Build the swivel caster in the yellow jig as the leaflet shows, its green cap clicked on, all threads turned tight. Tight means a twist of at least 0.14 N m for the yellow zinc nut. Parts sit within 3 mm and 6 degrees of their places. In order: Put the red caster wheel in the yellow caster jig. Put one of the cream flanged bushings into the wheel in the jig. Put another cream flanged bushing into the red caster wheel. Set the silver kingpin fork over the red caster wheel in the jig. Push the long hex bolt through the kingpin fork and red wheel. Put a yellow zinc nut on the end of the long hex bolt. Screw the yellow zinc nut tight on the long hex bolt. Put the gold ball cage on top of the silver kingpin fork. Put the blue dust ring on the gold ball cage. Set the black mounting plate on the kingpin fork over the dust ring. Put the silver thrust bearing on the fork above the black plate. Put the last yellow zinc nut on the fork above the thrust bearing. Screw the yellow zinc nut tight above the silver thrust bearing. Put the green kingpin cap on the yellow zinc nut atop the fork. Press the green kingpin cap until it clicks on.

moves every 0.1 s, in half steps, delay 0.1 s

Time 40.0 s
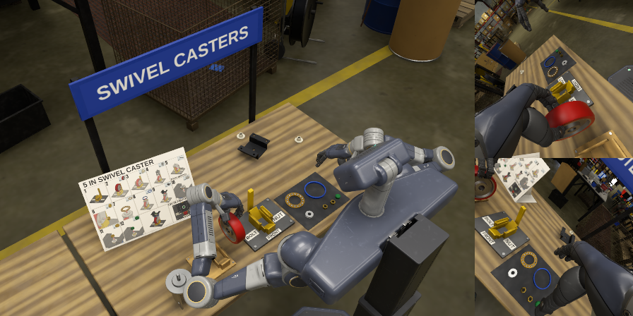C546 R585806526500600500419500559096t515488623i521606624m504606625r487607622l472604602e677788519 L494823488500600500421500438032t516477624i524431625m507430625r490458556l478458551e469801404

L579488562e498492567
L579488562e500486570
L577488561e503484570
L570490556502498501500e508486569
L562494548e511490558
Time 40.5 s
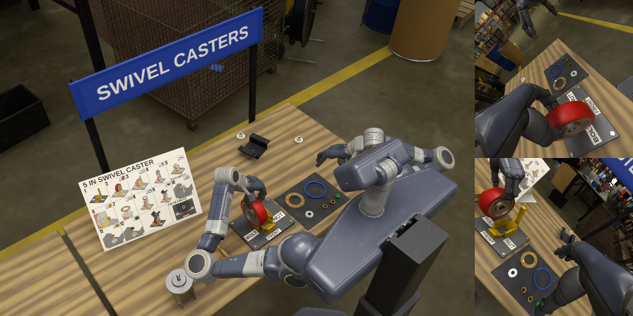C546 R585806526500600500419500559096t515488623i521606624m504606625r487607622l472604602e677788519 L515822505500600499422499438032t516477624i524431625m507430625r490458556l478458551e469798423

L542504531e510498538
L521514515501500498500e507508515
L508512503e503508502
hold
hold
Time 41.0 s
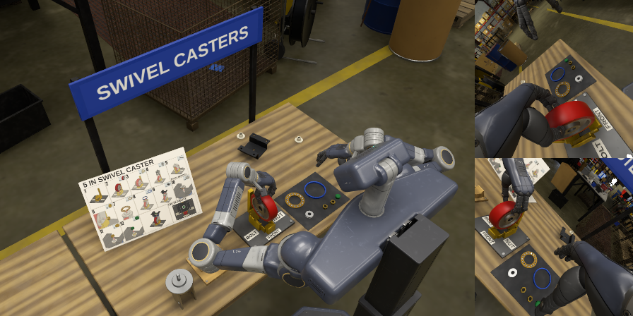C546 R585806526500600500419500559096t515488623i521606624m504606625r487607622l472604602e677788519 L521825510500600500422500437032t516477624i524431625m507430625r490458556l478458551e471798429

hold
hold
hold
L498492496
hold
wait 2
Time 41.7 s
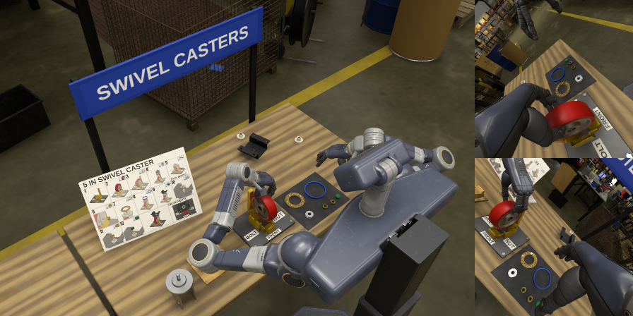C546 R585806526500600500419500559096t515488623i521606624m504606625r487607622l472604602e677788519 L521825510500600500422500437032t516477624i524431625m507430625r490458556l478458551e471798429

L501506498
L500520500
L497526501
L497528501501502503500
L498526499
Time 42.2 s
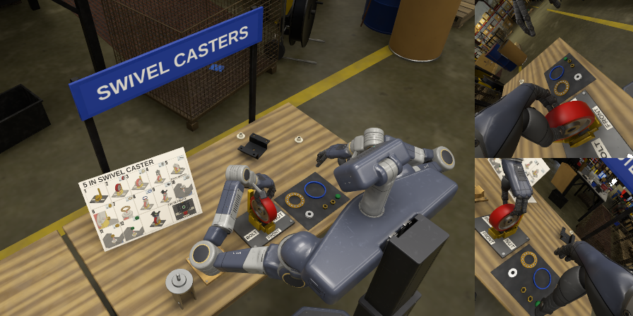C546 R585806526500600500419500559096t515488623i521606624m504606625r487607622l472604602e677788519 L520830511500600500422500438032t516477624i524431625m507430625r490458556l478458551e472802428

L498524499
L499518497
L502516497t503474492i498513496m498513495r500499500
L501508498t501491498i499504499m499505499r500499500
L499500497t500501500i500499500m500499500r500501500
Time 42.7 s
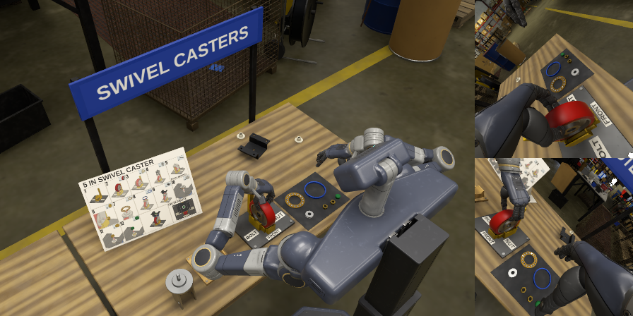C546 R585806526500600500419500559096t515488623i521606624m504606625r487607622l472604602e677788519 L520837511499600500421500438032t516478624i524431625m506431625r490457556l478458551e473805427

Lt500502500i500498500m501498500r500501500
Lt500503500i500497500m501497500
Lt500503500i500496500m501496500
Lt500511500i500489500m500489500r500500503l500502504
Lt500509500i500491500r500501504l500501503
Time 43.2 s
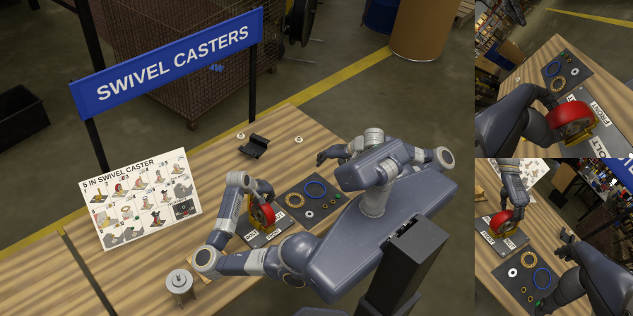C546 R585806526500600500419500559096t515488623i521606624m504606625r487607622l472604602e677788519 L520837511499600500421499438041t516482624i524426625m508426626r490458556l478458551e473805427

Lt500506500m499493500r500501507l501502506
hold
Lt500499500m499500500r500501504l500500503
Lr500500502l500500502
Lr500500502l500500502
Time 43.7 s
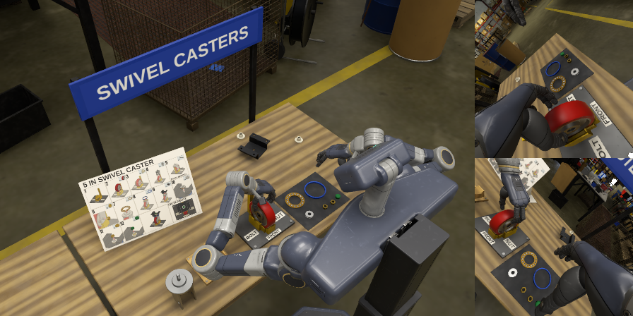C546 R586806526500600500419500559096t515488623i521606624m504606625r487607622l472604602e677788519 L520837511499600500421499438056t515489624i524418625m506418626r490460565l478460558e473805427

Lr500500502l501501502
hold
L499494497e496492499
L501472496501498498500e493482503
L496452488501494498500e491478496
L479450456500474500500e482484456
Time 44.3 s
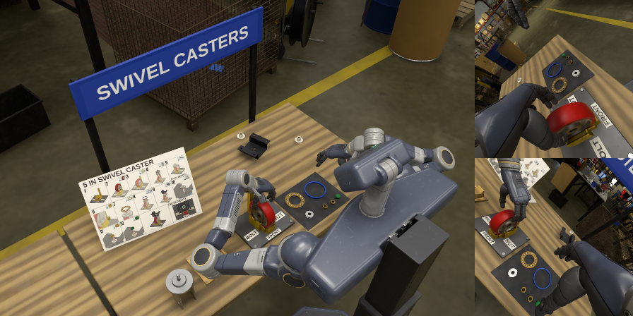C546 R586806526500600499419500559096t515488623i521606624m504606625r487607622l472604602e677788519 L519830509500600500424500434056t515489624i524418625m506418626r490460566l479461559e472802426

L463458423500452500500e478496409
L455464403500440500500e485502385
L453468396500436500500e497502381
L453470396498436499500e507502381
L453470399498436499500e517502388
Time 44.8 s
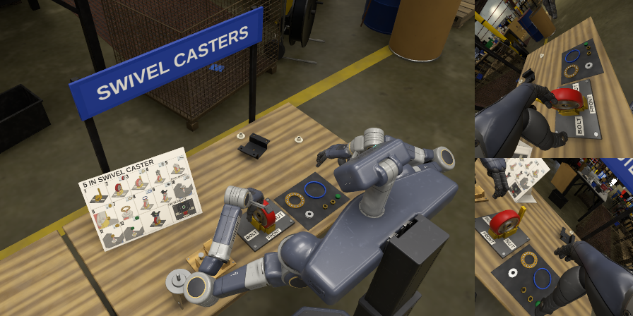C546 R585806526500600500419500559096t515488623i521606624m504606625r487607622l472604602e677788519 L508822485500600501467501405056t515489624i524418625m506418626r490460566l479461559e470802396

L453470399498436499500e527496392
L453472399498436499500e533492396
L454474402497438501500
L456474409497444501500
L466478430498456499500
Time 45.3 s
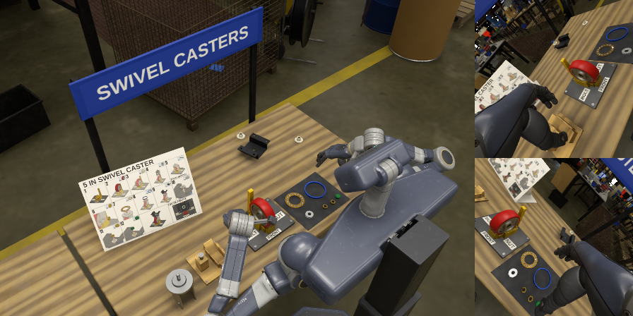C546 R585806526500600500419500559096t515488623i521606624m504606625r487607622l472604602e677788519 L495814459500600501526501403056t515489624i524418625m506418626r490460566l479461559e480801368

L477486452498468499500
L488494475497484501500
hold
L501498498500500500500
L501498498
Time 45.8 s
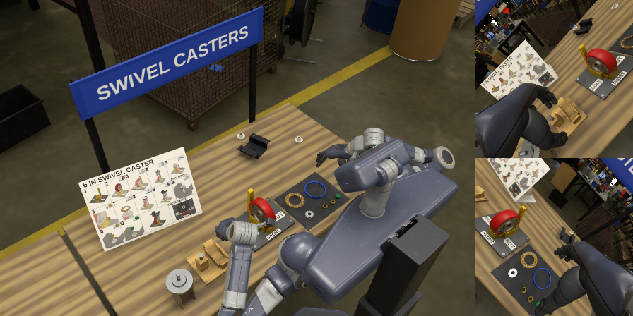C546 R585806526500600500419500559096t515488623i521606624m504606625r487607622l472604602e677788519 L492812452500600500540500408056t515489624i524418625m506418626r490460566l479461559e483801363

hold
B505496497
B513489491
B523482485
B531475480
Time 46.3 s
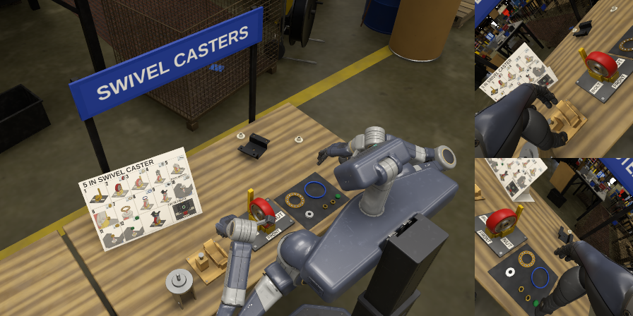C546 R588805531500600500421500561096t515488623i521606624m504606625r487607622l472604602e680788524 L492812460500600501538501407056t515489624i524418625m506418626r490460566l479461559e482801373

B538469475
B543464471
B547461469
B548459468
B548460468
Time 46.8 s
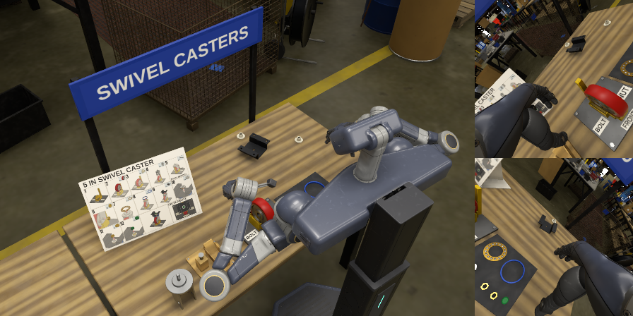C546 R603806568500600500429500571096t515488623i521606624m504606625r487607622l472604602e692788545 L500813509500600500526500403056t515489624i524418625m506418626r490460566l479461559e478801417

B546461469
B543464471
B538469474
B531475479
B523481485
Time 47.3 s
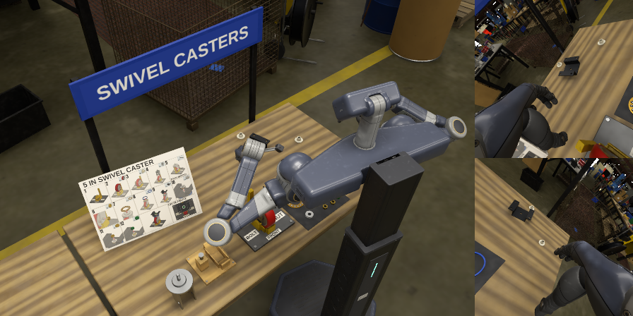C546 R618806592500600499436500577096t515488623i521606624m504606625r487607622l472604602e706788562 L510812543500600500517500401056t515489624i524418625m506418626r490460566l479461559e480801458

B515488490
B506495496
hold
hold
hold
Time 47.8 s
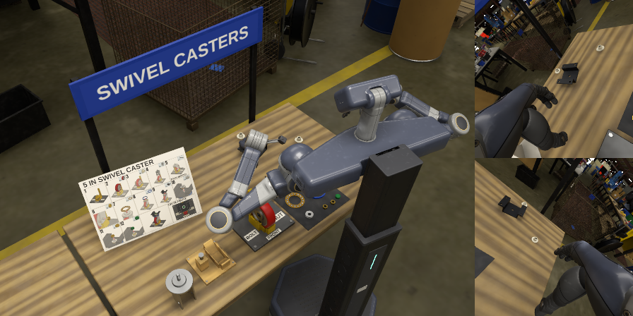C546 R621806595500600500437500578096t515488623i521606624m504606625r487607622l472604602e708788565 L511812548500600500515500401056t515489624i524418625m506418626r490460566l479461559e481801464

hold
hold
hold
hold
hold
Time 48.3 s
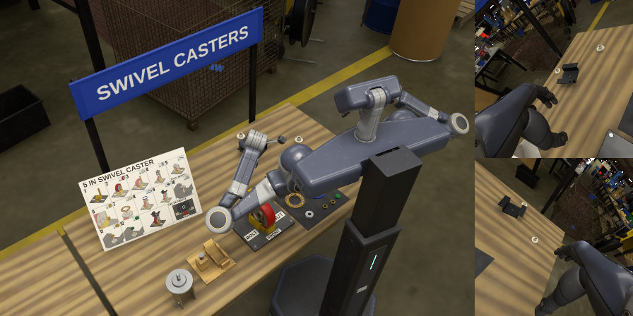C546 R621806596500600500437500578096t515488623i521606624m504606625r487607622l472604602e708788566 L511812549500600500515500401056t515489624i524418625m506418626r490460566l479461559e480801465

hold
L498508523t500496500i500504500m500505500
L495520549t500495500i500505500
L492530574i500505500m500505500
L489536590t499496500i500505500m500506500
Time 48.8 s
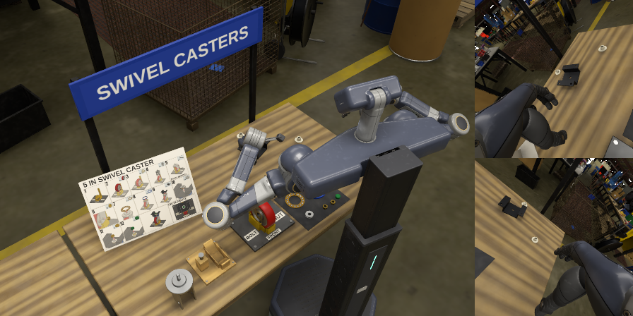C546 R621806596500600500437500578096t515488623i521606624m504606625r487607622l472604602e708788566 L510816559500600500515499401047t516485624i524422625m506422626r490460566l479461559e478801473

L490540598t499496500i500504500e485504577
L489540600t500496500e490500579
L489540600m500502499e497504580
L489542600t501492499i499505500m500504499r500500498l500499498e504508578
L488542602t500499500i500501500m500499500r501500500l500500501e506506577
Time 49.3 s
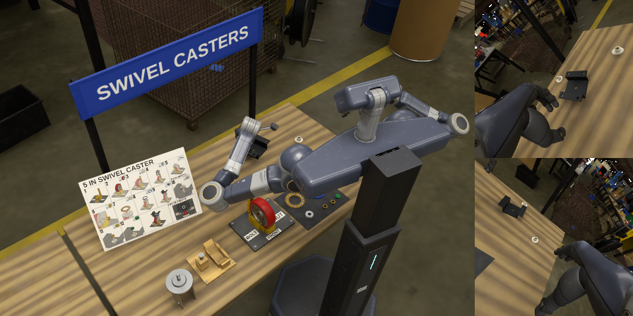C546 R621806596500600500437500578096t515488623i521606624m504606625r487607622l472604602e708788566 L507828587500600499515499401036t515479624i524427625m506428625r490460566l479461559e475802495

L488540602r500500501l500500501e511504576
L488540602r500500501e516504578
L488540602i500499500m500499500e521502578
L488540602e525500577
L486540603e529496579
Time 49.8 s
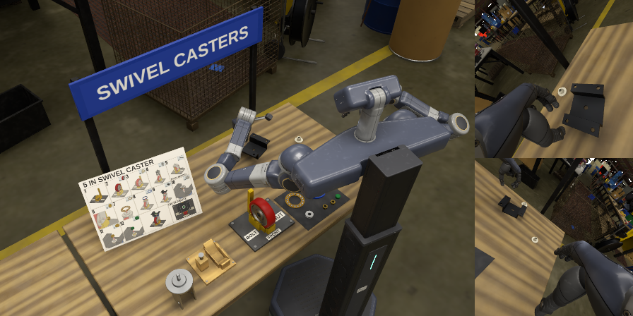C546 R621806596500600500437500578096t515488623i521606624m504606625r487607622l472604602e708788566 L504840616500600499515499401037t515479624i524427625m506426625r490460566l479461560e480802517

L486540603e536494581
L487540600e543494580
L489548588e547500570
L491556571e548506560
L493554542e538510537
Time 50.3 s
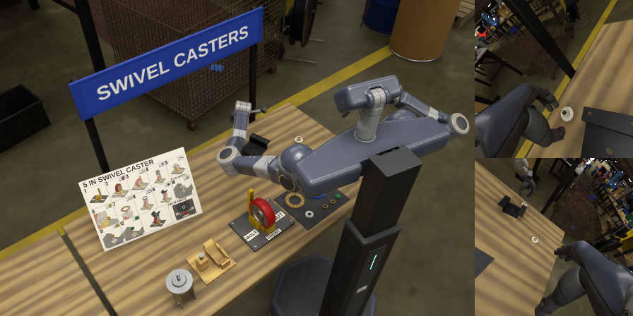C546 R621806596500600500437500578096t515488623i521606624m504606625r487607622l472604602e708788566 L501854641500600499515499401037t515479624i524427625m506426625r490460566l479461560e492802538

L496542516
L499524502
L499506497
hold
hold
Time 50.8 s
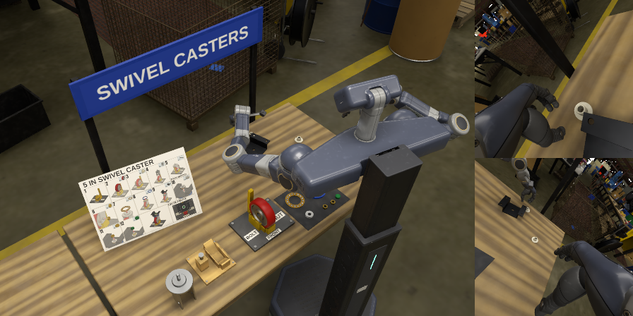C546 R621806596500600500437500578096t515488623i521606624m504606625r487607622l472604602e708788565 L500860643500600500515500401037t515479624i524427625m506426625r490460566l479461560e495804540

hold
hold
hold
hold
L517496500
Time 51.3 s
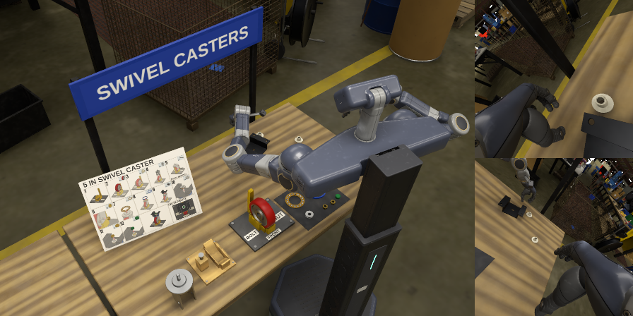C546 R621806596500600500437500578096t515488623i521606624m504606625r487607622l472604602e708788565 L501860644500600500515500401037t515479624i524427625m506426625r490460566l479461560e495804539

L536492500
L552494502
L559498502
L549504501
L536506500
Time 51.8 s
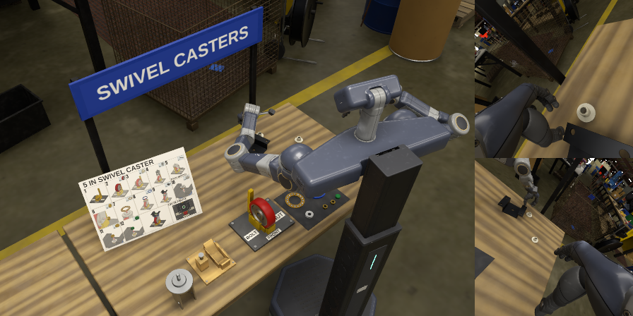C546 R621806596500600500437500578096t515488623i521606624m504606625r487607622l472604602e708788565 L513859645500600500515500401035t511477624i524427625m506426625r490460566l479461560e497804542

L522506497t504503501
L512504496t506504501
Lt507505501
Lt507505501
Lt507505501
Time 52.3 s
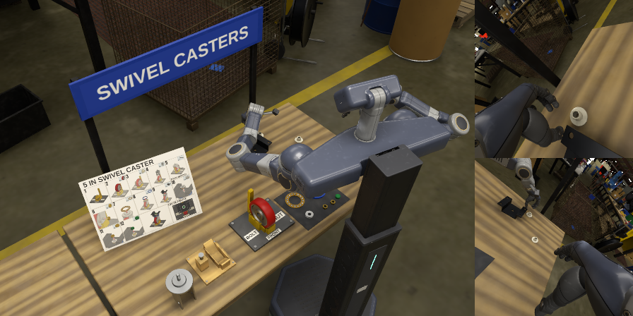C546 R621806596500600500437500578096t515488623i521606624m504606625r487607622l472604602e708788565 L515859645500600500515500401036t513478624i524427625m506426625r490460566l479461560e498804543

Lt506505500
Lt505505500
hold
hold
hold
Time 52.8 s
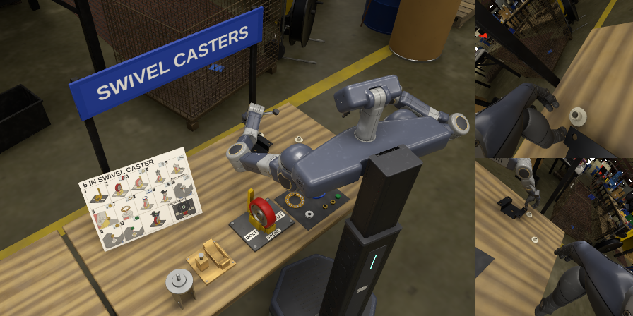C546 R621806596500600500437500578096t515488623i521606624m504606625r487607622l472604602e708788565 L515860645500600500515500401039t518481624i524427625m506426625r490460566l479461560e498805543

Lt501502501
Lt500501501
Lt499501501
Lt498501500
L510496497t498500500
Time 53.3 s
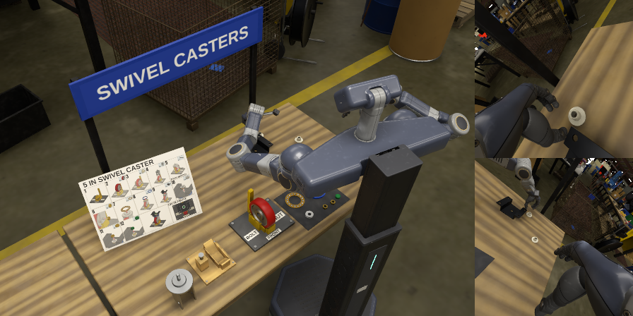C546 R621806596500600500437500578096t515488623i521606624m504606625r487607622l472604602e708788565 L515860645500600500515500401040t518482625i524427625m506426625r490460566l479461560e499805543

L526492499t498498499e504492508
L537494498t499499500
L537500498
L524504498t501501500
Lt503502500
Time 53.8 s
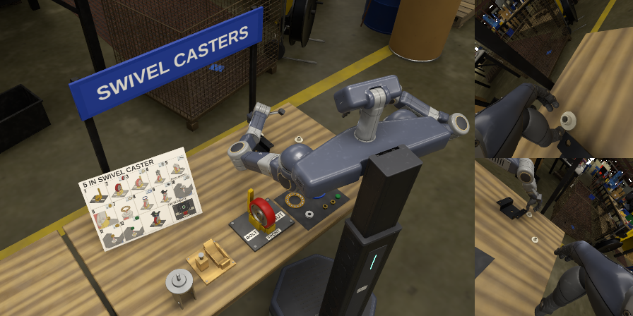C546 R621806596500600500437500578096t515488623i521606624m504606625r487607622l472604602e708788565 L522860645500600500515500401036t512478624i524427625m506426625r490460566l479461560e500804544

Lt504503500
Lt504503501
L501500496t504502501
hold
hold
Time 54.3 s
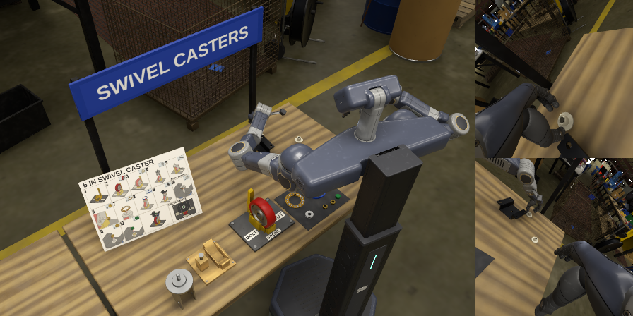C546 R621806596500600500437500578096t515488623i521606624m504606625r487607622l472604602e708788565 L523860645500600500515500401038t516480625i524427625m506426625r490460566l479461560e500804544

L501512498
L501526498
L499528497
L499524496t500503500
L500518494
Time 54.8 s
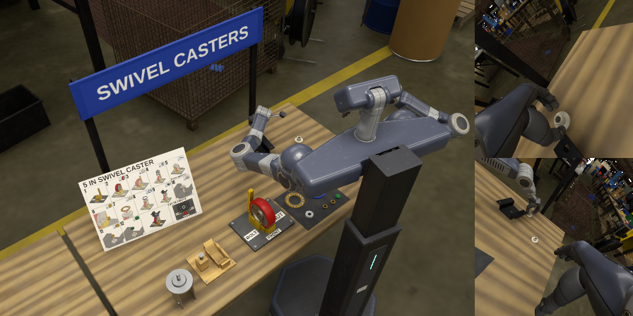C546 R621806596500600500437500578096t515488623i521606624m504606625r487607622l472604602e708788565 L523865645500600500515500401036t516478625i524427625m506426625r490460566l479461560e502806544

L499510496502502501500t499504500
Lt499504500
Lt499496500i500504500m500504500
Lt499495500i500505500m500505500
Lm500505500
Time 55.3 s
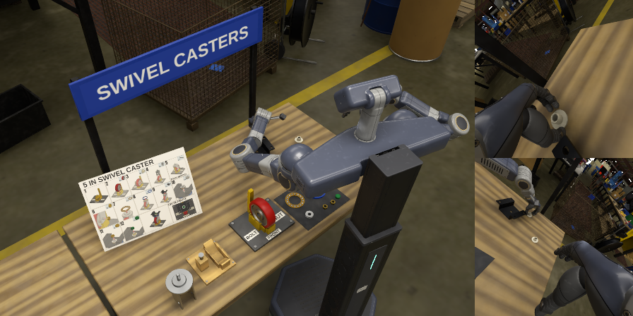C546 R621806596500600500437500578096t515488623i521606624m504606625r487607622l472604602e708788565 L523867645500600500514500401031t515477625i524431625m506430625r490460566l479461560e502807544

L499498497t500495500i500505500m500505500
Lt500495500i500505500m500505500
Li500505500m500505500
Lt500495500i500505500m500505500
Lt500495500i500505500m500505500
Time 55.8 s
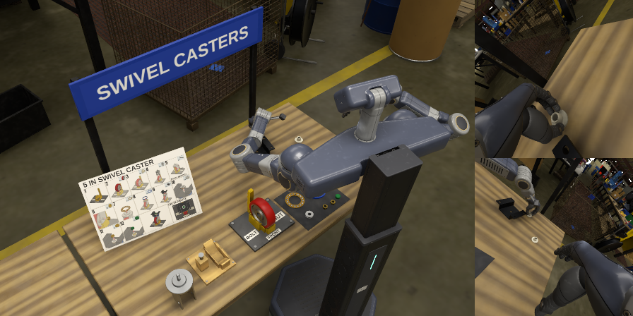C546 R621806596500600500437500578096t515488623i521606624m504606625r487607622l472604602e708788565 L523867645500600500514500401017t515470625i524438625m506437625r490460566l479461560e502807544

Li500505500m500505500
Lt500499500i500501500m500501500
Lt500493498i499502499m500502499r500500499l500500499
Lt501487496i499504498m500504497r500500497l501500497
L499496497t501484495i499507498m500507497
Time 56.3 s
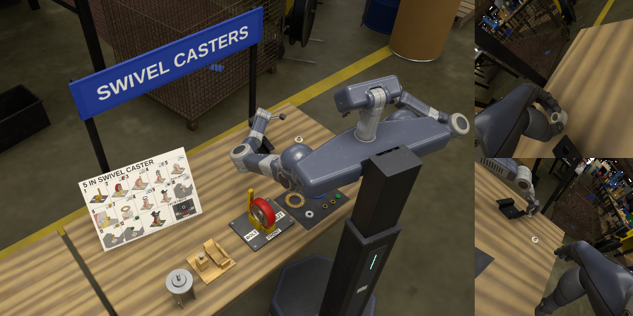C546 R621806596500600500437500578096t515488623i521606624m504606625r487607622l472604602e708788565 L523866645500600500514500401015t515469625i524439625m506438626r490460565l479461559e502807544

L501480498i499507498m500507497r500500497
L501464498i499508498m500508497r500500497l501500497
L499454497
L499454497r500500497e490476505
L501470498r500500497l500500498
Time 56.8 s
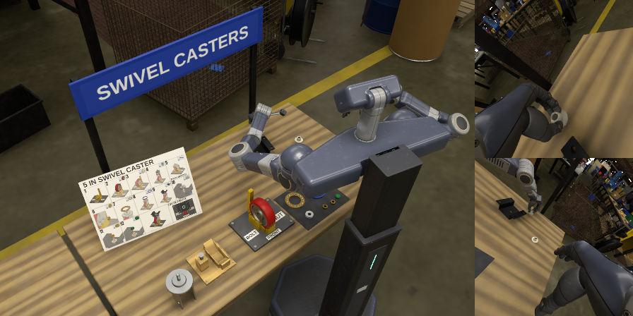C546 R621806596500600500437500578096t515488623i521606624m504606625r487607622l472604602e708788565 L523857645500600501514501401013t515468624i524440626m507439625r490460561l480461555e500804544

L499490496
Lr500499497l500500498
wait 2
Rr500499500 Lr499499499l500499499
Ri501500500m501500500r500480501l501492504
Ri502500500m502500500r501448487l503463506
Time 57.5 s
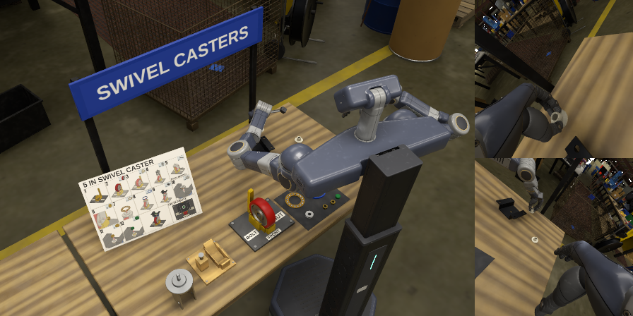C546 R621806596500600500437500578096t515488623i521606624m504606625r487606622l472604602e708788565 L523856645500600501514501401013t515468624i524440626m507439625r490459557l479460552e499803544

Rr502437457l507439486 Lr500499499l500499499
Ri502500500r502457447l506445457
Rr502485460l505472453
Rr501498486l501496471
Rr500500498l500501491
